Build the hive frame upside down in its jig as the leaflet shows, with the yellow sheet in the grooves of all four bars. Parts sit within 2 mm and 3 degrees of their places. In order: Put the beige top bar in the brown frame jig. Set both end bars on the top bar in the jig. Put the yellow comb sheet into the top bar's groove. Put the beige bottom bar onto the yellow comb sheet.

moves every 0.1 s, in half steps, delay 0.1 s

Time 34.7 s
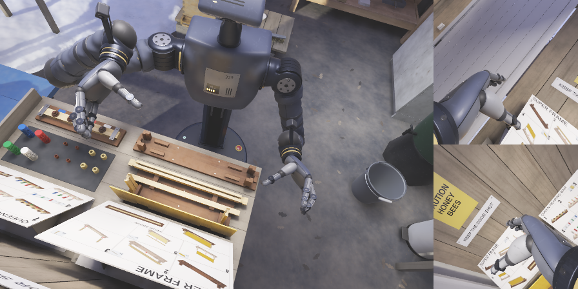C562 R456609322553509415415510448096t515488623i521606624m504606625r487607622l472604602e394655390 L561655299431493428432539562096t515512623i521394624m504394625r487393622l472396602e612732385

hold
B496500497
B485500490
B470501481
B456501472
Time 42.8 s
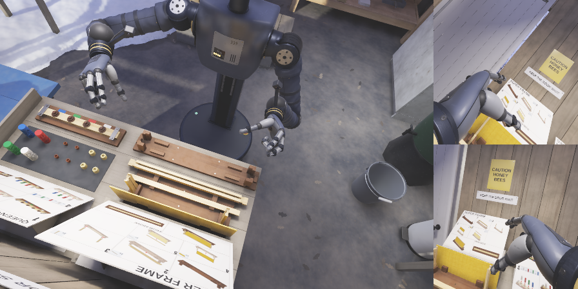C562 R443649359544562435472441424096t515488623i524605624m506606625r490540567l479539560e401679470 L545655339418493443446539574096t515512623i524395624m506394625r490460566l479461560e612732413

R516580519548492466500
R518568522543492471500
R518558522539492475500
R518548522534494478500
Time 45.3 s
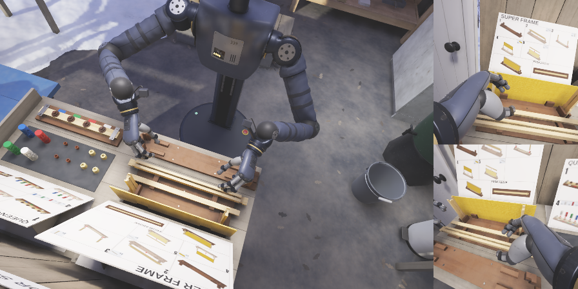C562 R467700347559579483470502405040t515519625i524573626m506574625r490540567l479539560e412690447 L522699322429570486498517598040t515481625i524427626m506426625r490460566l479461560e619710386

R555550462504500516500t500501500i500499500m500499500 L472556515523544461500t500499500i500501500m500501500
R548538471502500512500t500501500i500501500 L480540517517540468500t500499500
R535526480500500509500t500499500 L487526514511530478500t500501500
R520514490 L493512508505518488500i500499500
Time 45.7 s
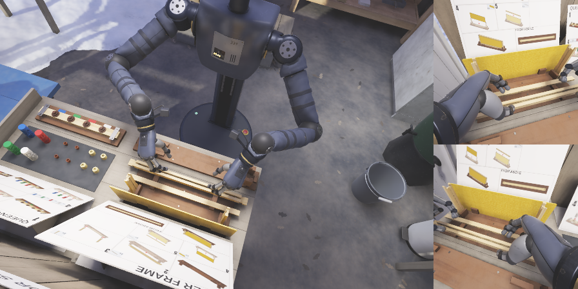C562 R476709340552584485470501405037t515521624i524573626m506573625r490540566l479539560e419693438 L518709326447584514528502596037t515479624i524428626m506427625r490460566l479461560e615703378

R507504496499502503500 L496504505503506496500
L499500503
hold
L502500499500500500500
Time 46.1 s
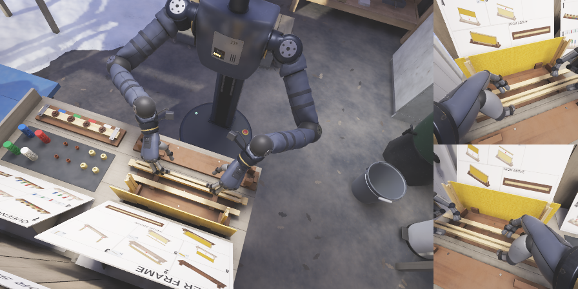C562 R477709340550585484469500405037t515521624i524573626m506573625r490540566l479539560e420693437 L518709326449585516530500595037t515479624i524427626m506427625r490460566l479461560e614703378

R499506498503500505500 L496506497499500494500
R497514495505498513500e504486487 L491514496495500487500
R498524488506498520500e509484479 L484522495493500479500
R497530486506500524500 L480530492492500475500
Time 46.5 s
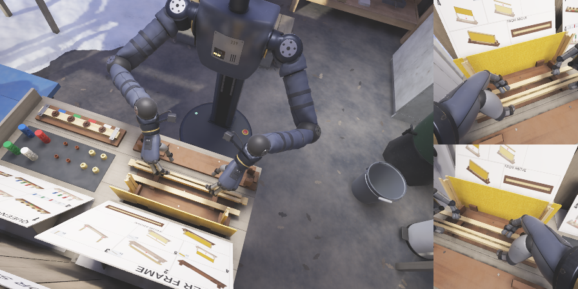C562 R476712338543589487470501405037t515521624i524573626m506573625r490540566l479539560e421691434 L517712325457589514530500595037t515479624i524427626m506427625r490460566l479461560e611702376

R499538489505500522500 L485540492493500479500
R499546494503500514500 L491546496495500487500
R499546498 L496544500
R500538500501500502500 L498538501499500498500
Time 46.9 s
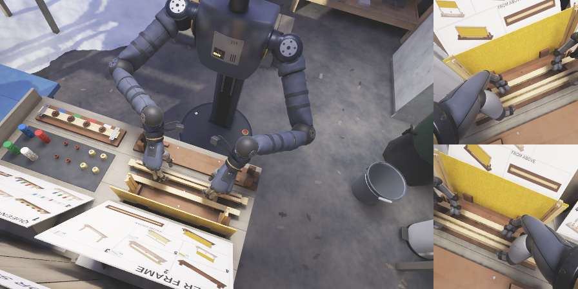C562 R476721337533594489470500405037t515521624i524573626m506573625r490540566l479539560e424693432 L515721324467594511530500595037t515479624i524427626m506427625r490460566l479461560e607703376

R500524500 L500524500
hold
hold
hold
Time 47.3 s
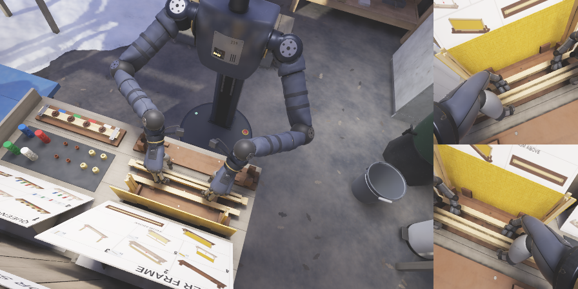C562 R476725337533594490470500405037t515521624i524573626m506573625r490540566l479539560e424694433 L515725324467594510530500595037t515479624i524427626m506427625r490460566l479461560e607705377

hold
R500500500t500502500i500497500m500497500 Lt500498500i500503500m500503500
Rt500505500i500495500m500495500 L500500500t500495500i500506500m500505500
Ri500495500m500495500 Lm501505500
Rt500504500i500494500m500495500 Lt500496500i500506500m501505500
Rt500503500i500494500m500495500 Lt500497500i500506500m500505500
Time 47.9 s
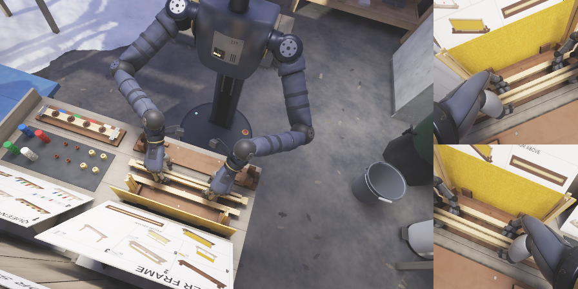C562 R476725337533594490470500405027t515526624i524567626m506568625r490540566l479539560e424694433 L515725324467594510530500595027t515474624i524433626m507432625r490460566l479461560e607705377

Rt500503500i500494500m500495500 Lt500497500i500506500m500505500
Rt500499500i500500499m500495500 Lt500501500i500501499m500506500
Rt500507498i499496498m500497498 Lt500493498i499505498m500503498
Rt501518495i499491497m500494497r500500497l500500498 Lt501482495i499509497m499506497r500499498l500500498
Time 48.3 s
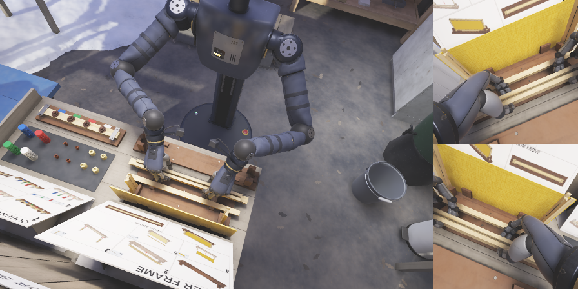C562 R476725337533594490470500405024t515525624i524564625m506564626r490540566l479539560e424694433 L515725324467594510530500595024t515476624i524436625m507437626r490460566l479461560e607705377

Rt502527491i498487496m500490495 Lt502473491i498513496m499509495r500500497
R500498500r500500497l501500497 L500498500m499510495r500500497l501500497
R500482500m499489495r500500497 L500482500i498513496m500511496r500500497
R500462500r500500497l501501498 L500462500r500500497l501499498
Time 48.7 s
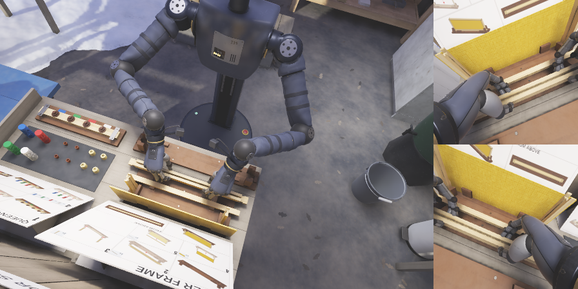C562 R476724337533594490470500405021t515528624i523564625m506564625r490540562l479539556e424694433 L514723324467594510530500595021t515473624i524436625m506436625r490460562l479461556e607704376

R502442504r500500497l500500498 L500442504i498514496r500500497l500500498
R504432512 L503432514m499511495r500500497l500500498
R511444539t503524492r500500497l500500498e480474506 L511444539
R522468568 L522468568r500499497l500499498e532492506
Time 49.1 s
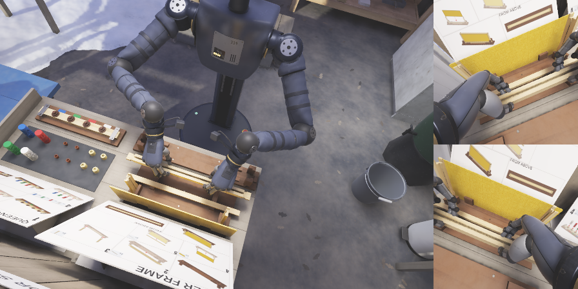C562 R477711340533594489470500405021t515528624i523564625m506564625r490539559l479540554e422689432 L516711328467594510530500595021t515473624i524437626m506436625r490460559l479460554e608700374

R526488585r500501498l500501498 L526488585e541500515
R526494585 L526494585e539504518
R522506568 L520506569502500499500r500499499l500499498e533508519
R515518546r499501499l500501499 L515518546
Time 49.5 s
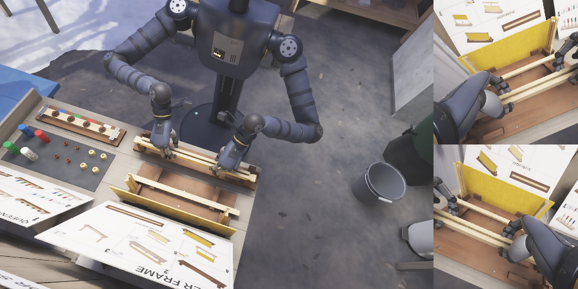C562 R482710357533594489470499405021t515528624i523564625m506564625r490540558l479540552e417690439 L521710344467594510530501595021t515473624i524437626m506436625r490459557l478459552e616701377

R508518525 L507518526
R503508510 Lr499499499
Rr500502499l500501499
hold
hold
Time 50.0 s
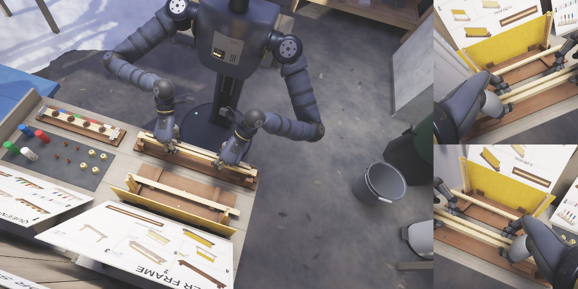C562 R483712360533594490470500405021t515528624i523564625m506564625r490542556l478542551e416691440 L522712348467594510530500595021t515473624i524437626m506436625r490458556l478459551e617702379

R500504500 L500504500
R501510497 L501508497498502501500
R501524497498500501500 L501522497
R500536500 L502536499
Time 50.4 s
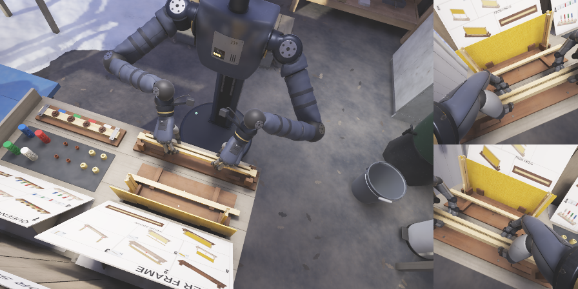C562 R483715359533594489470499405021t515528624i523564625m506564625r490543556l478542551e417692441 L522714347467594510531501595021t515473624i524437626m506436625r490458556l478459551e618703380

R499546503 L500546500
R500548500 L498548501
R500542500 L500542500
R500532500 L500534500
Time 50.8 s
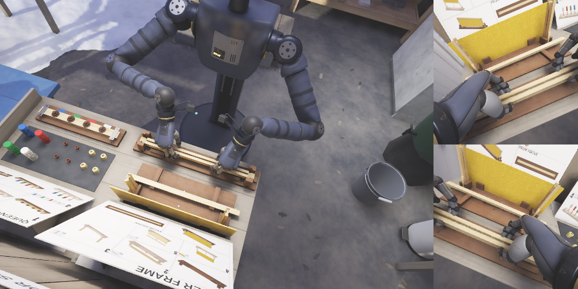C562 R483724360533594489470499405021t515528624i523564625m506564625r490543556l478542551e417697444 L522724347467594510531500595021t515473624i524437626m506437625r490458556l478459551e620706384

R500518500 L501520502
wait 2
R500504500t502521493i499489497m500491496 Lt502479493i498512496m500509496r500499500
R500502500t501509498i500495499m500496499 L500502500t501491498i499505499m500504499
Rt500499500i500501500m500501500 Lt500501500i500499500m500499500r500501500
